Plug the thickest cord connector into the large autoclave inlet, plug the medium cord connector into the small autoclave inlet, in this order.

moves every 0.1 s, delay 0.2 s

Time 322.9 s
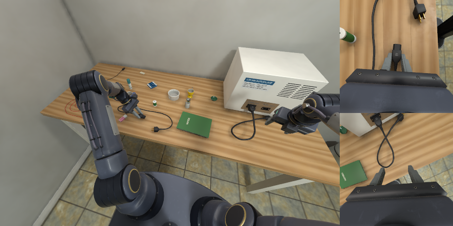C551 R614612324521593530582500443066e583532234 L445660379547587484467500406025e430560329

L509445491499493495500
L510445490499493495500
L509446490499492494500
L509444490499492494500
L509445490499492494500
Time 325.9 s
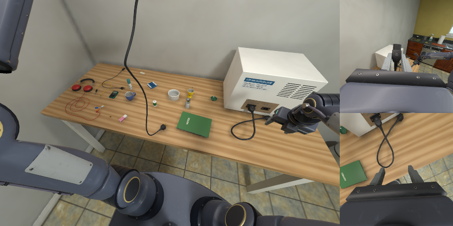C551 R614612325521593530582500443066e584532235 L487493354595505529529503404025e427531270

L518444490504497484500
L518444490504497484500
L517444490504497485500
L516448490504497486500
L510466493503498490500
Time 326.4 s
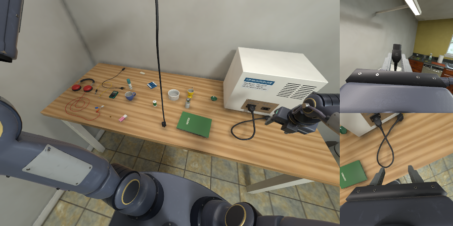C551 R614612325521593530582500443066e584532235 L497465350591478534535501406025e428531274

L503487496
hold
hold
hold
hold
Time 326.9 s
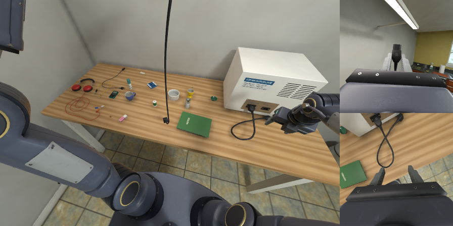C551 R614612325521593530582500443066e584532235 L500457348588469535536500407025e429531277

hold
hold
hold
hold
hold
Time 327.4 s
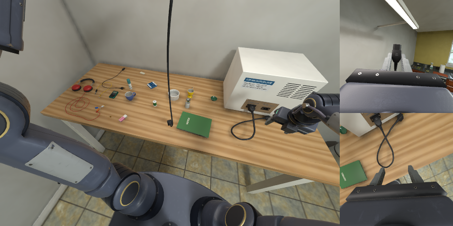C551 R614612325521593530582500443066e584532235 L500457348589469535536500407025e429531277

hold
hold
hold
hold
hold
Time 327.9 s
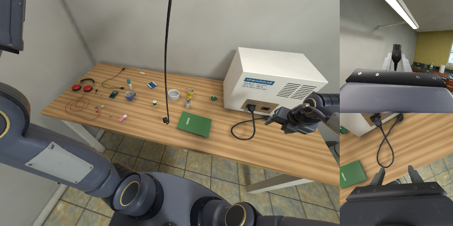C551 R614612325521593530582500443066e584532235 L500457348589469535536500407025e429531277

hold
hold
hold
hold
hold
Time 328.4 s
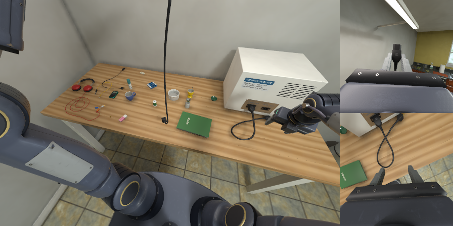C551 R614612325521593530582500443066e584532235 L500457348589469535536500407025e429531277

hold
hold
hold
hold
hold
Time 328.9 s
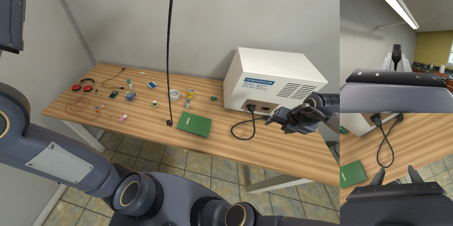C551 R614612325521593530582500443066e584532235 L500457348589469535536500407025e429531277

hold
hold
hold
hold
hold
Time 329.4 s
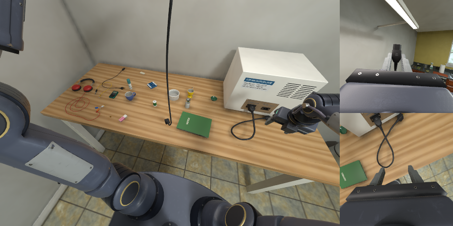C551 R614612325521593530582500443066e584532235 L500457348589469535536500407025e429531277

hold
hold
hold
hold
hold
